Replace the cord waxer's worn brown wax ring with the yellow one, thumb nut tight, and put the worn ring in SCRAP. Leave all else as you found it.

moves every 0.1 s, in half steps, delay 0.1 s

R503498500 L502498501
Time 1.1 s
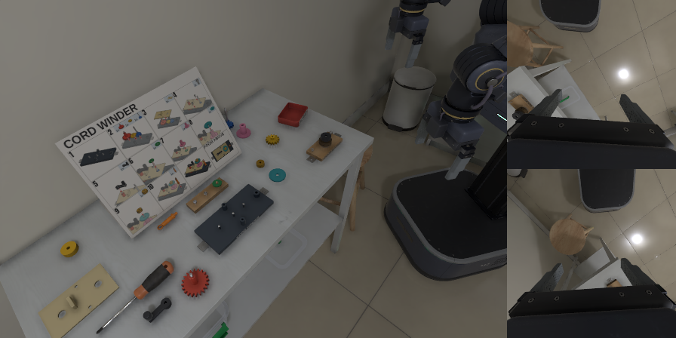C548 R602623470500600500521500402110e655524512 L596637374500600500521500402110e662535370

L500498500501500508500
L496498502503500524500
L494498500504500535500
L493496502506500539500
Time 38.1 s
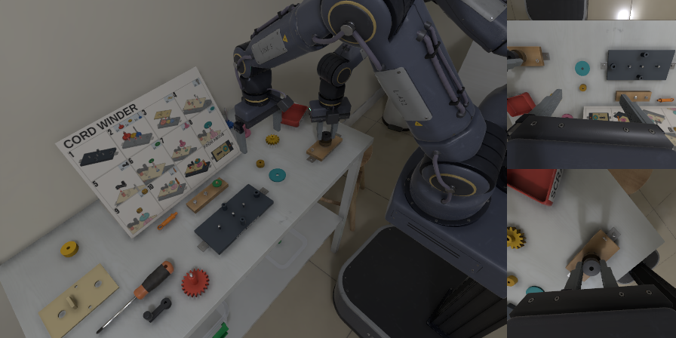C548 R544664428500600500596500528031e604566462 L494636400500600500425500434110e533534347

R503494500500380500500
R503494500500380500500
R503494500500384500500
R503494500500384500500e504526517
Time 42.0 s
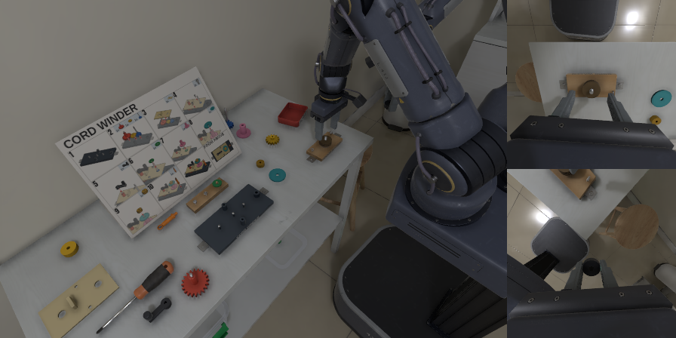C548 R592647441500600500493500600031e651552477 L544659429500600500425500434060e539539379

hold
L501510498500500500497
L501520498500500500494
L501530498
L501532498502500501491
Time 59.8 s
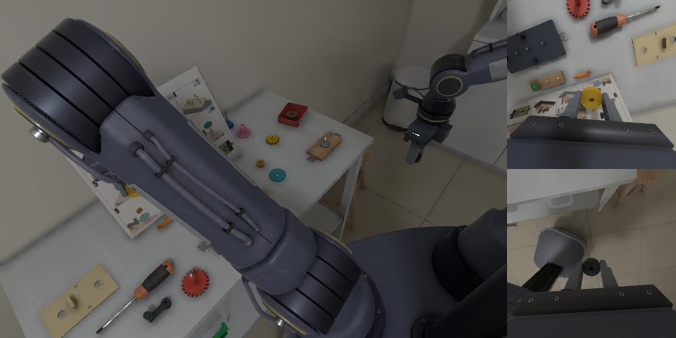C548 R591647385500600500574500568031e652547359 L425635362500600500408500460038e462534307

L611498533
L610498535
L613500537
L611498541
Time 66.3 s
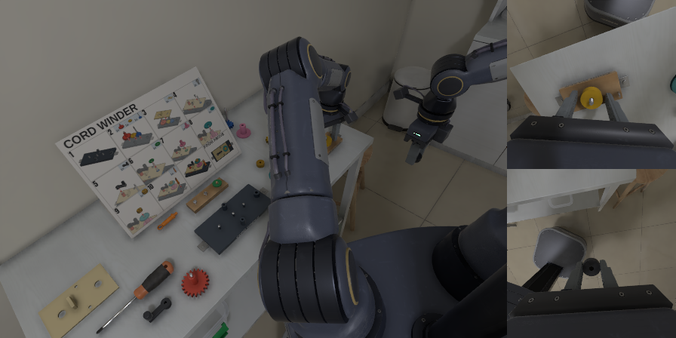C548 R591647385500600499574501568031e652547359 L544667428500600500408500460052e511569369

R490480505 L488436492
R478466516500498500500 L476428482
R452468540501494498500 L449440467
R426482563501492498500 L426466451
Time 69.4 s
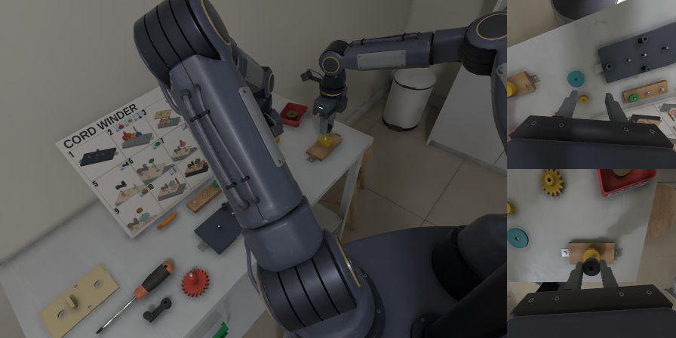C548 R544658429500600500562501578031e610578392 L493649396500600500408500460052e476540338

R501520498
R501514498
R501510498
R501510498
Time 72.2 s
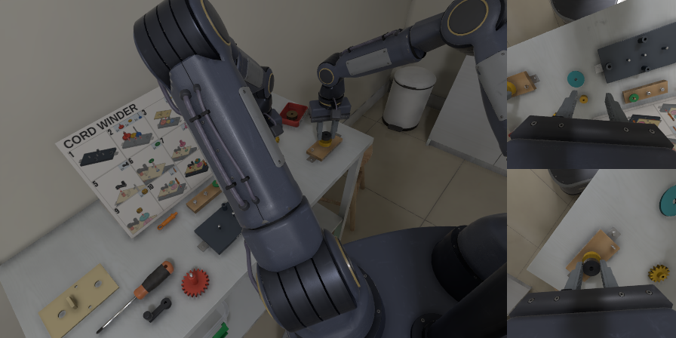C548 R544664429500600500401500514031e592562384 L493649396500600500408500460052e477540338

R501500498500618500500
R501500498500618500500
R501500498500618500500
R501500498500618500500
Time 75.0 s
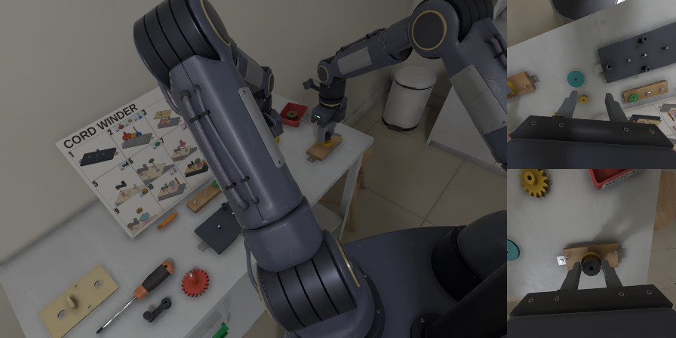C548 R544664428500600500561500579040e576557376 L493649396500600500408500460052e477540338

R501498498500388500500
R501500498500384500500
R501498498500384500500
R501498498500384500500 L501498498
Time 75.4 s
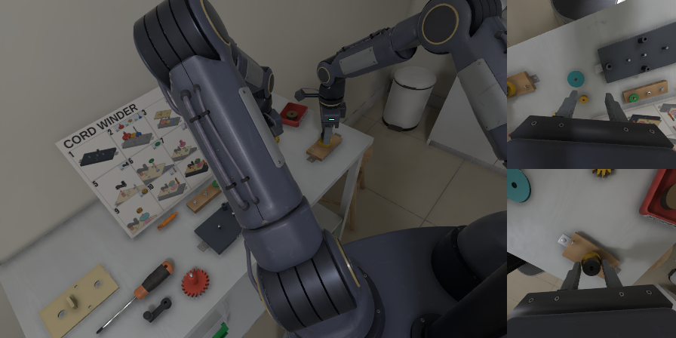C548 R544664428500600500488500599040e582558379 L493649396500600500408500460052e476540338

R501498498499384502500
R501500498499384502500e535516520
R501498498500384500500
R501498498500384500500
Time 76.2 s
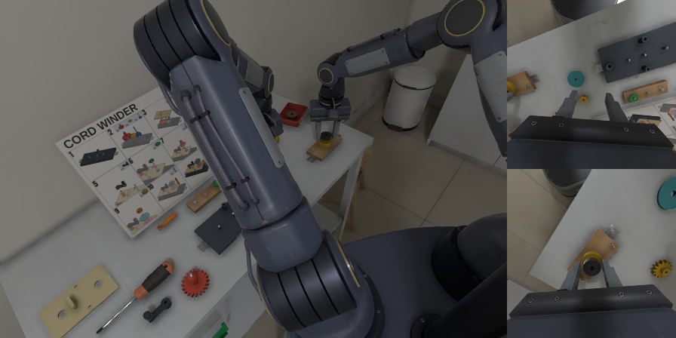C548 R544664428500600500402500479040e594563385 L493648396500600500408500460052e477540338

R501498498500384500500
R501498498500382500500
R500498497500382500500
R501500498500382500500
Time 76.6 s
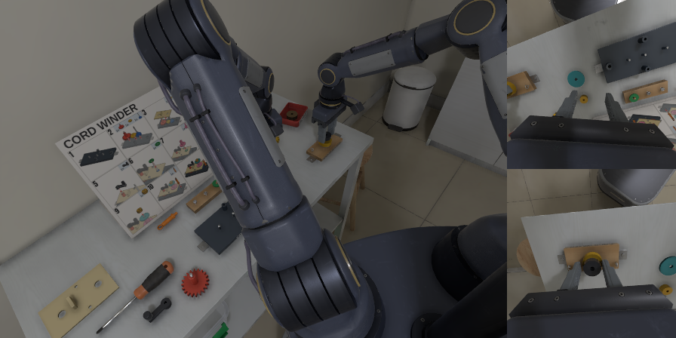C548 R544664429500600500449500414040e599566388 L493648396500600500408500460052e477540338

R501500498500384500500
R501500498500384500500
R500498497500384500500e519526511
R501498498500384500500
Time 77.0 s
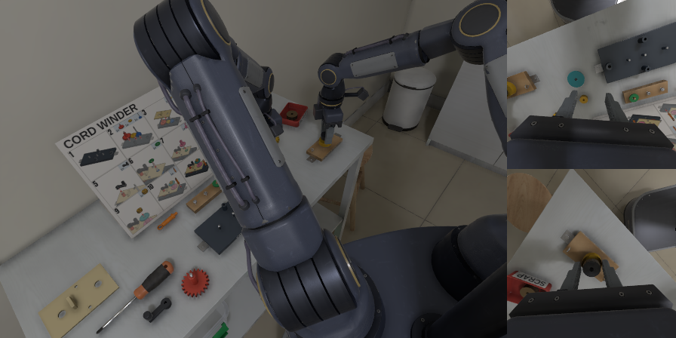C548 R544664429500600500528500404040e603570390 L493648396500600500408500460052e477540338

R501498498500382500500
R501498498500380500500
R501498498500384500500
R501500498500382500500
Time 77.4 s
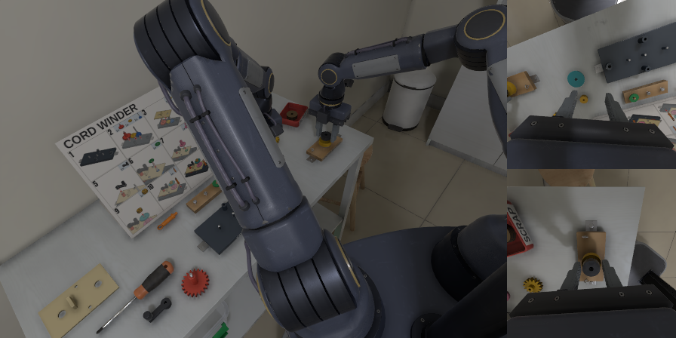C548 R544664429500600500589500455040e606574391 L493648396500600500408500460052e477540338

R500500497500382500500e513526509
R500500497500384500500
R501498498500386500500
R501498498500400500500
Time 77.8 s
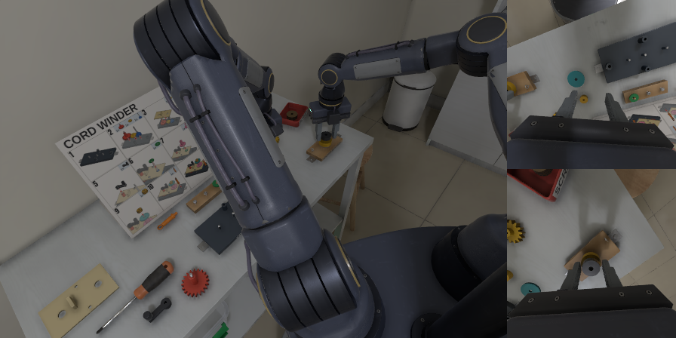C548 R544664429500600500593500535040e608578392 L493648396500600500408500460052e477540338

R501498498500418500500
R500498497499448502500
R501498498499472502500
R501498498500488500500
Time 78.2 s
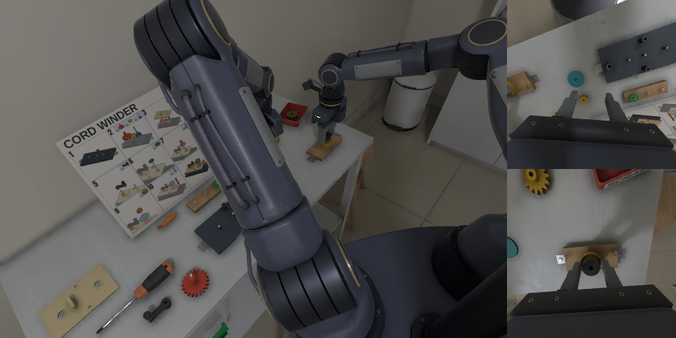C548 R544664428500600499565500576040e609579393 L493648396500600500408500460052e477540338

hold
hold
R501498498502502501460
hold
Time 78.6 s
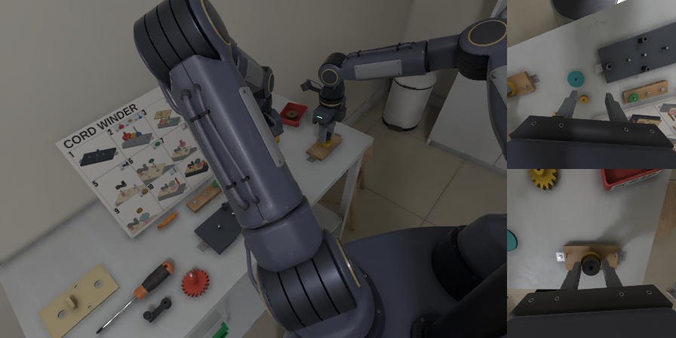C548 R544664428500600500562500578040e609579393 L493648396500600500408500460052e477540338

R501498498500500500500
hold
hold
hold
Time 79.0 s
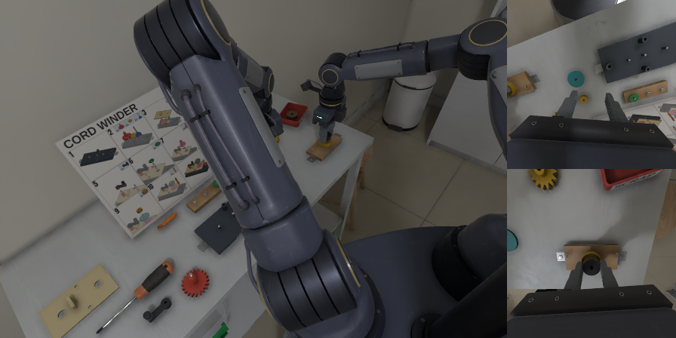C548 R544664428500600500562500578031e609579393 L493648396500600500408500460052e477540338

hold
hold
R500500500500536500500e497502500
R500500500500576500500
R500500500500602500500
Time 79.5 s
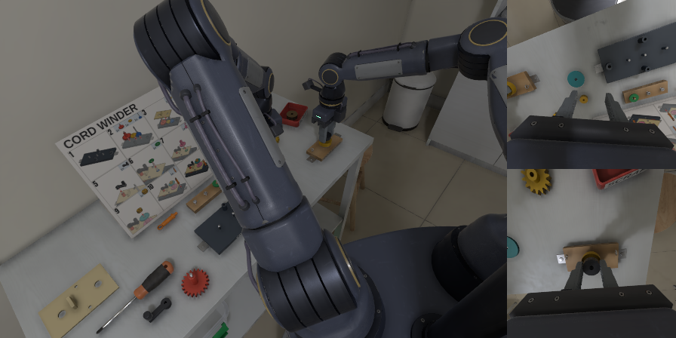C548 R544664428500600500580501560030e609579393 L493648396500600500408500460052e477540338

R502500501500612500500e490488496
R502500501501618498500
R502500501501620498500
R502500501500618500500
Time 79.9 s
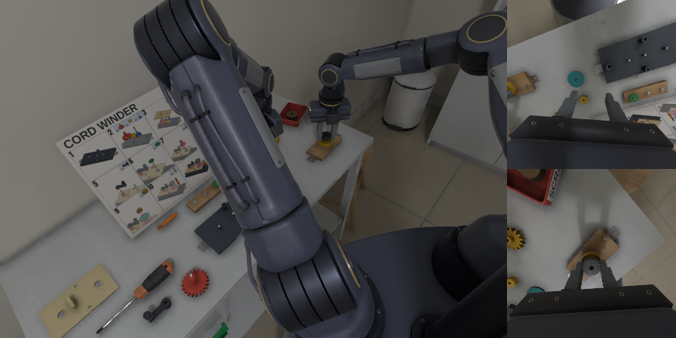C548 R544664428500600500599500486030e607575392 L493648396500600500408500460052e477540338

R504500501501622498500e487484494
R504500501501620498500
R504500501501620498500
R504500501501620498500
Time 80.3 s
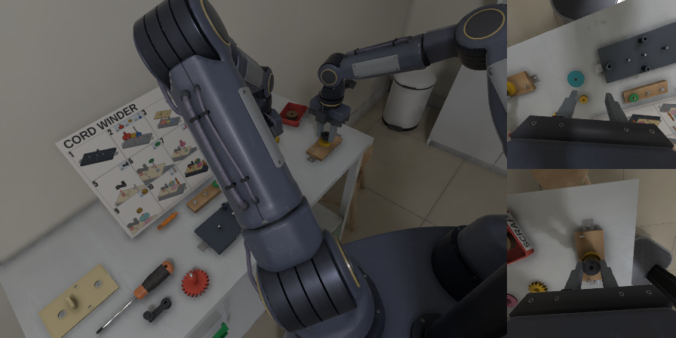C548 R544664428499600500556500417030e604571390 L493648396500600500408500460052e476540338

R506500500500620500500e484486494
R506500500500618500500
R506500500498622499500
R506500500498622499500
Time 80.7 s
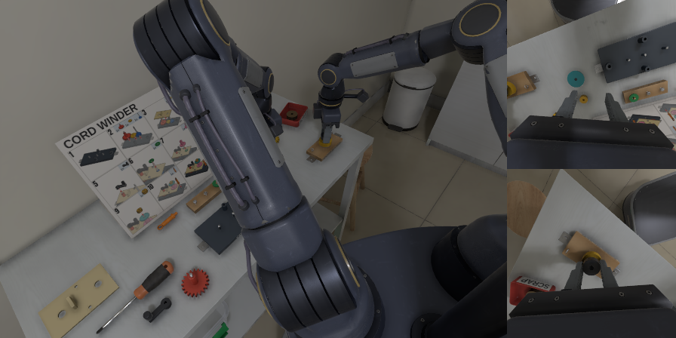C548 R544664429499600500476500403030e600567388 L493649396500600500408500460052e476540338

R504500498498622499500
R505500497498620499500
R505500497498618499500e478490492
R505500497498618499500
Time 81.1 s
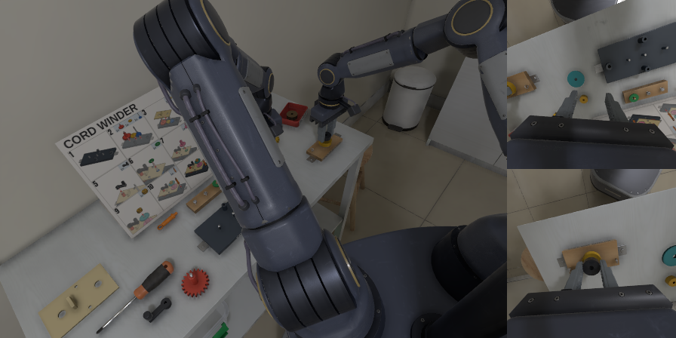C548 R544664429500600500412500452030e595564386 L493649396500600500408500460052e477540338

R504500495498620499500
R504500495498620499500
R504500495500620500500
R503500497500620500500
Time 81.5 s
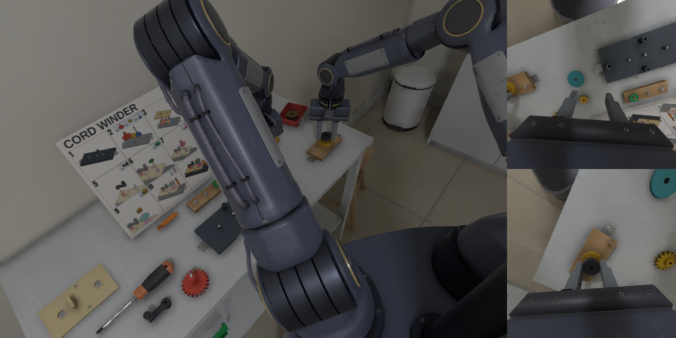C548 R544664429500600500406500534030e590560383 L493648396500600500408500460052e477540338

R503500497500620500500e475494489
R501500496500618500500
R501500496500618500500
R500500497500618500500
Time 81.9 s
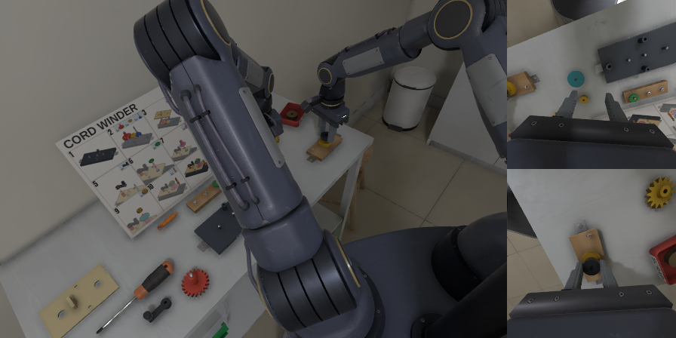C548 R544664429500600500463500593030e584558380 L493648396500600500408500460052e477540338

R500500497500618500500
R501500498500616500500
R501500498500616500500
R500500500500600500500
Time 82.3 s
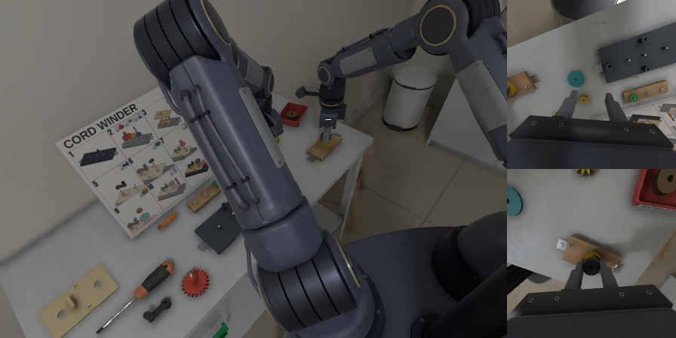C548 R544664428500600500543500590030e577557376 L493648396500600500408500460052e477540338

R500500500500582500510
R500500500500548500500e475502489
hold
hold
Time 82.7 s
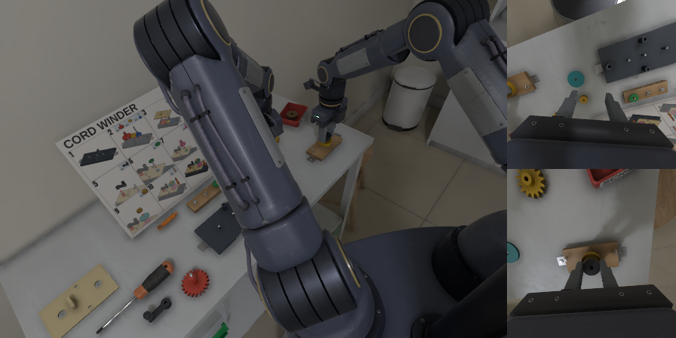C548 R544664428500600500574500567030e572557374 L493648396500600500408500460052e477539338

hold
hold
hold
hold
R501498498500464500500
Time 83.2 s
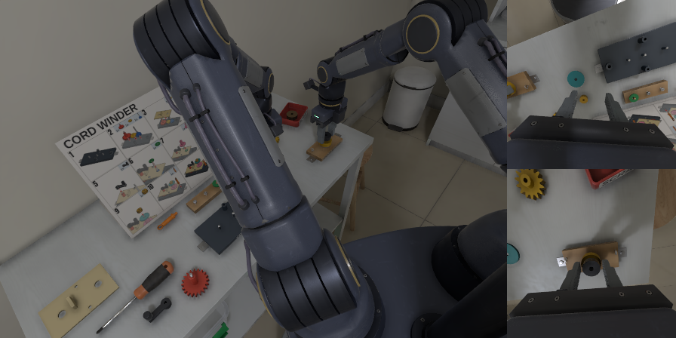C548 R544664428500600500574500568040e572557374 L493648396500600500408500460052e476539338

R501498498500424500500
R503498500502396501500
R501498498502388501500
R503498497500384500500
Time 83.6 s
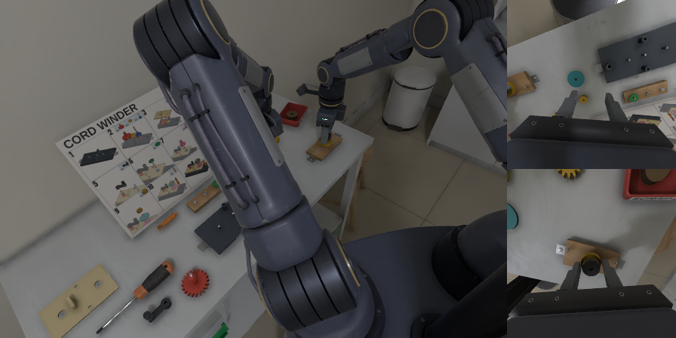C548 R544664429500600500519500598040e577557376 L493648396500600500408500460052e476539338

R501498498498382499500
R501498498500382500500
R501500498499384502500e537514522
R501500498499382502500
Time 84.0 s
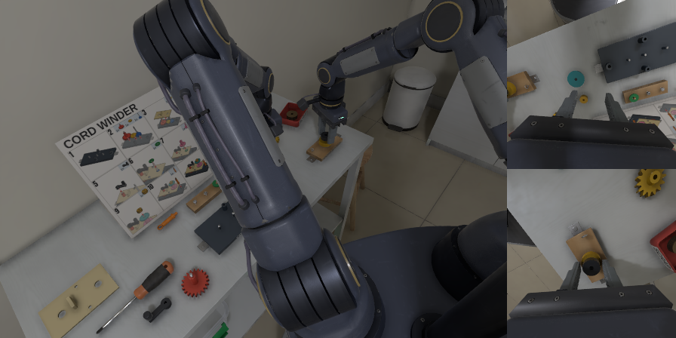C548 R544664428500600500441500581040e584558380 L493649396500600500408500460052e476539338

R501498498500382500500
R501498498500382500500
R500498497500382500500
R501500498500384500500
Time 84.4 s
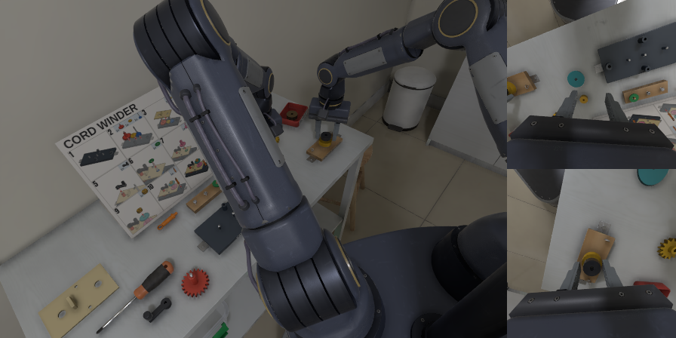C548 R544664429500600500401500511040e590561383 L493648396500600500408500460052e477540338

R501500498500384500500
R501500498500384500500e530522518
R501498498500384500500
R501498498500382500500
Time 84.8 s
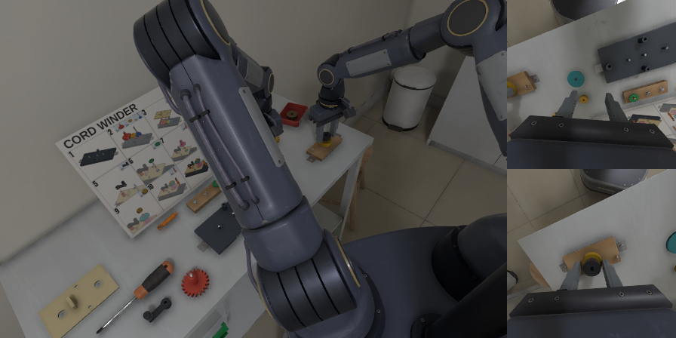C548 R544664429500600500425500434040e596564386 L493648396500600500408500460052e476540338

R501498498500384500500
R501500498500386500500
R501500498500384500500
R500500497500382500500
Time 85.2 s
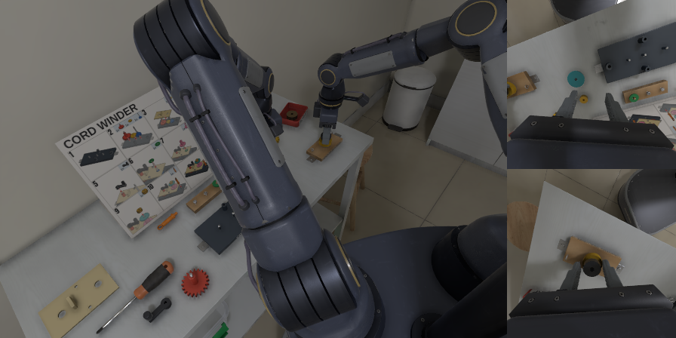C548 R544664429500600500497500400040e600567388 L493648396500600500408500460052e477540338

R501498498500382500500
R501498498500382500500e521526513
R501498498500382500500
R500500497500382500500
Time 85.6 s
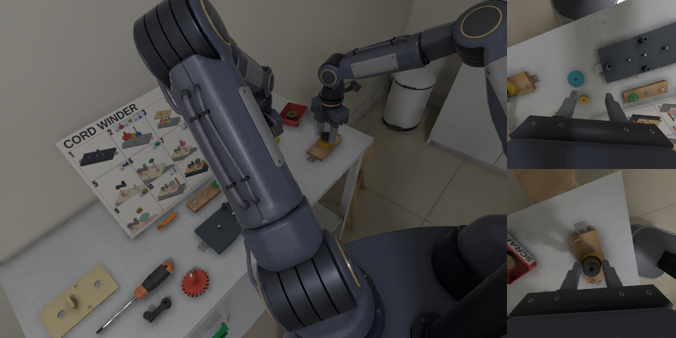C548 R544664429500600500572500431040e604572390 L493648396500600500408500460052e476539338

R500498497500384500500
R501498498500380500500
R501498498500382500500e516526509
R501500498500382500500
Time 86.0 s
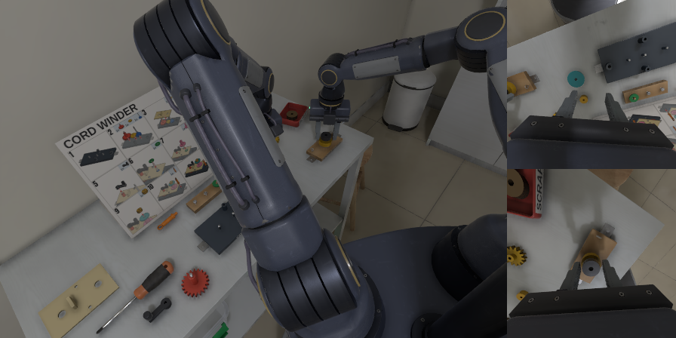C548 R544664429500600500600500505040e607575392 L493648396500600500408500460052e477539338

R501500498499386502500
R501498498500400500500
R501498498500418500500
R500498497500446500500
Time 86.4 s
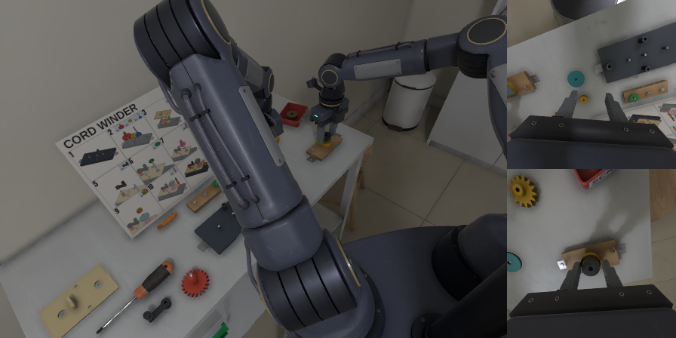C548 R544664429500600500572500569040e609578393 L493648396500600500408500460052e477539338

R500498497500472500500
R501498498500488500500
hold
hold
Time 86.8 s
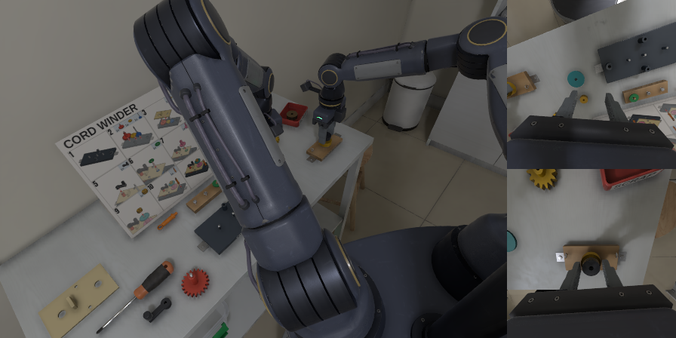C548 R544664429500600500562500578040e609579393 L493648396500600500408500460052e477539338

R500500497502500501460
hold
R501498498
hold
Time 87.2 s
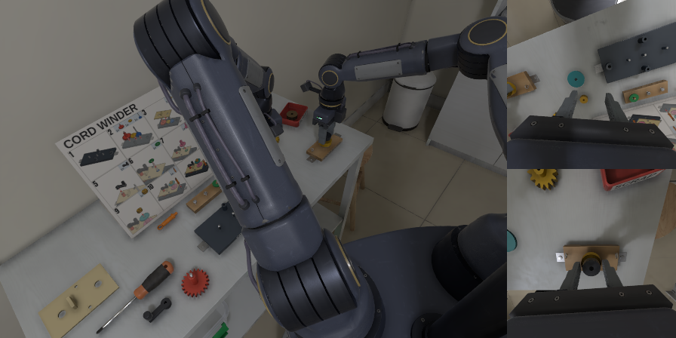C548 R544664428500600500562500578040e609579393 L493648396500600500408500460052e477539338

hold
hold
hold
hold
R501498498500538500500
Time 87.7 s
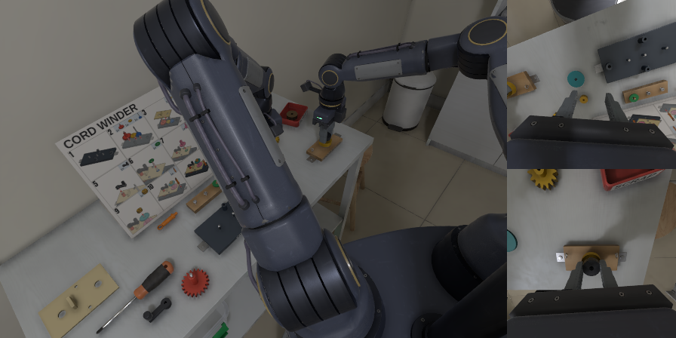C548 R544664428500600500562500578030e609579393 L493648396500600500408500460052e476539338

R501498498500576500500e493496499
R501498498500602500500
R503498500500610500500
R503498500500618500500
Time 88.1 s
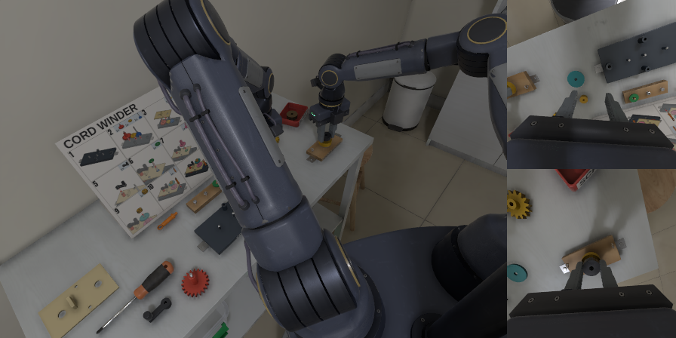C548 R544664428500600500597500525030e607576392 L493648396500600500408500460052e476539338

R503498500500616500500
R503498500500620500500e488488495
R503498500500618500500
R503498500500618500500
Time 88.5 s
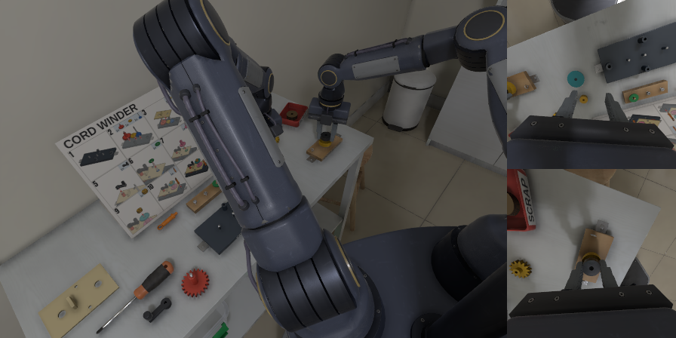C548 R544664428500600500584500446030e605573391 L493649396500600500408500460052e476540338

R503498500500618500500
R503498500500620500500
R504498498500618500500
R504498498500618500500e482486493
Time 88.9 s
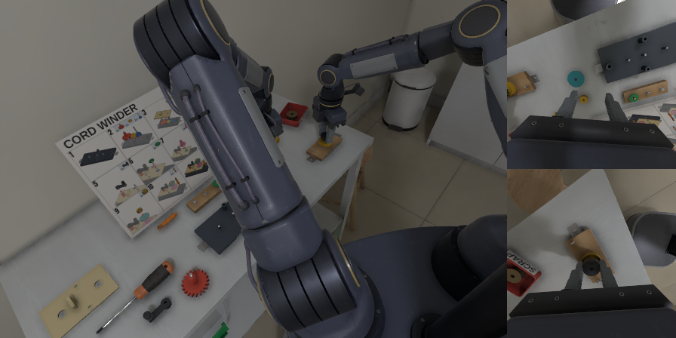C548 R544664428500600500517500401030e601568389 L493648396500600500408500460052e477540338

R504498498500618500500
R504498498500618500500
R504498498500618500500
R504498498500618500500
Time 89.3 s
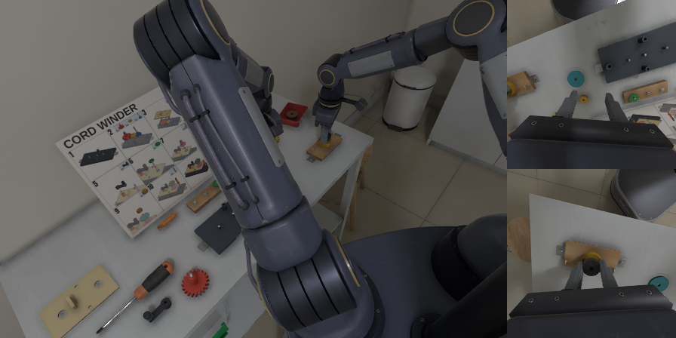C548 R544664429500600500438500422030e596565387 L493648396500600500408500460052e477540338

R504498498500618500500
R504498498500620500500e477490490
R504498498500618500500
R503498497500618500500
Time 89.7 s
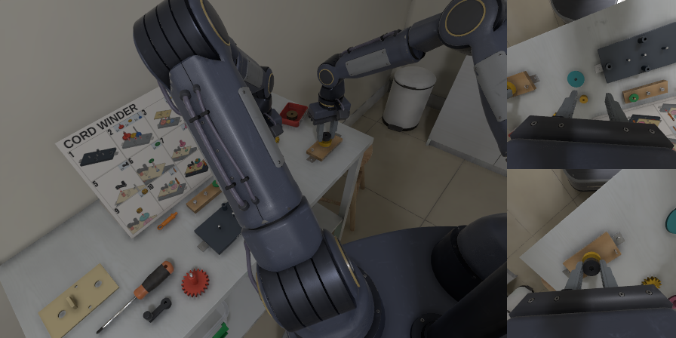C548 R544665429500600500400500493030e592562384 L493649396500600500408500460052e477540338

R503498497500618500500
R503498497500618500500
R503498497500618500500
R503498497500620500500e472494489
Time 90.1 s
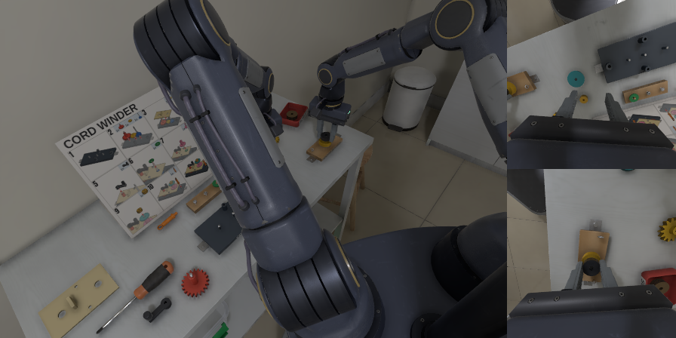C548 R544665429500600500428500570030e585559380 L493648396500600500408500460052e477540338

R503498497500616500500
R501498498500616500500
R501498498500618500500
R501498498500620500500
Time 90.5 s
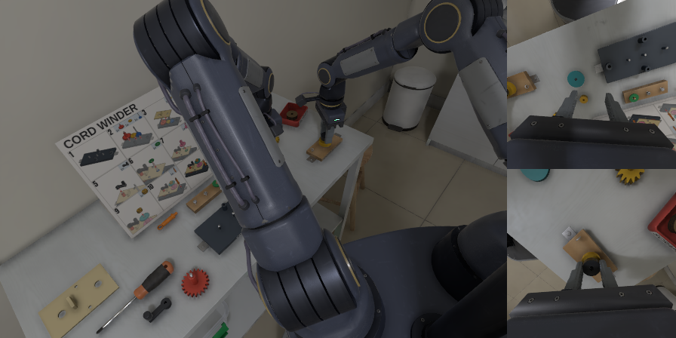C548 R544665428500600500503500600030e579557377 L493648396500600500408500460052e477539338

R501498498500614500500
R501498498500602500500
R501498498500582500510
R501498498500548500500
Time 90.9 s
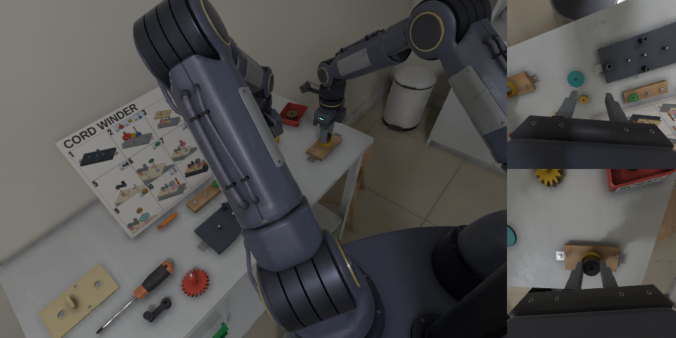C548 R544665428500600500567500574030e573557374 L493648396500600500408500460052e477540338

R503498500500520500500
hold
hold
hold
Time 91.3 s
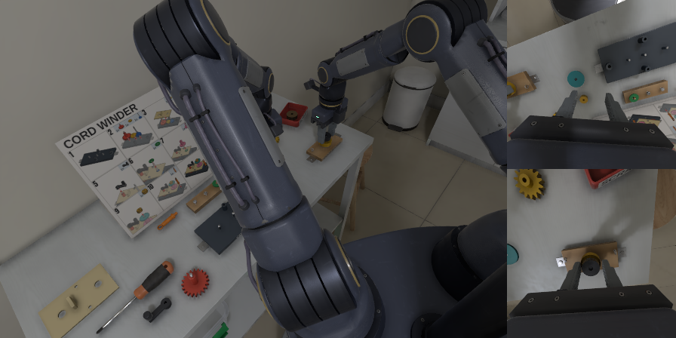C548 R544665429500600500574500568040e572557373 L493649396500600500408500460052e477540338

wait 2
R500500497500462500500
R500500497500424500500
R501498498500398500500
R501498498500390500500
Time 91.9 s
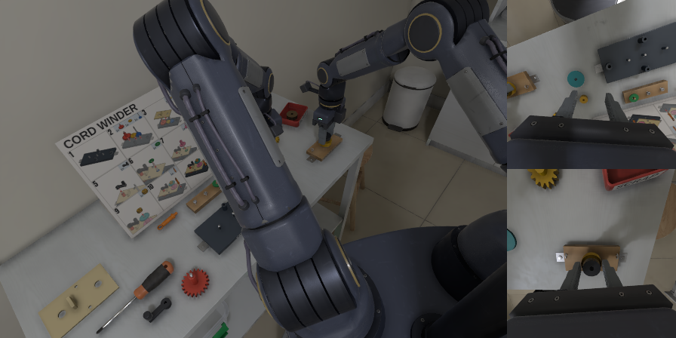C548 R544665428500600500546500589040e575557375 L493649396500600500408500460052e476539338

R501498498500386500500
R501498498499382502500
R501498498500382500500
R501498498500382500500
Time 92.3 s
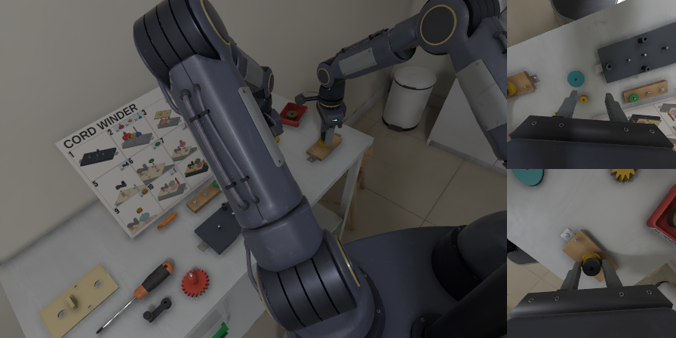C548 R544665429500600500467500595040e582558379 L493648396500600500408500460052e476539338

R501498498500384500500
R501498498500386500500
R501500498500384500500e533518520
R501500498500384500500
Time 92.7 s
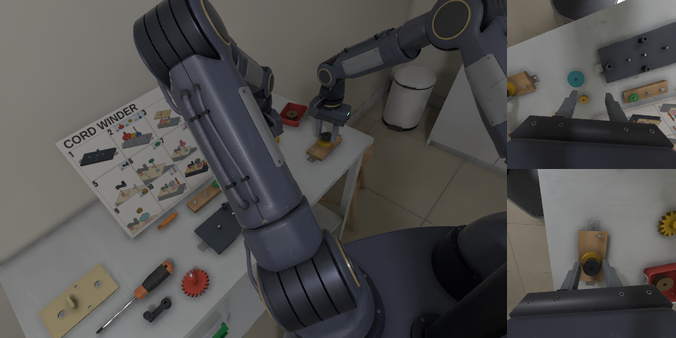C548 R544665428500600500409500541040e588560382 L493648396500600500408500460052e477540338

R501500498500382500500
R500498497500382500500
R500498497498382499500
R501498498500386500500
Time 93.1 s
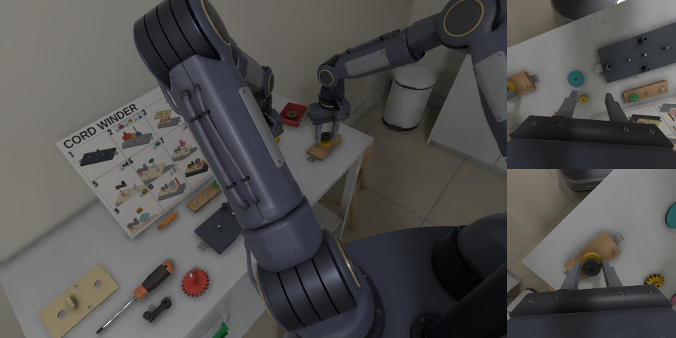C548 R544665428500600500409500460040e593563385 L493648396500600500408500460052e476540338

R501498498500384500500
R501500498500384500500
R501500498500384500500e522526517
R500500497500382500500
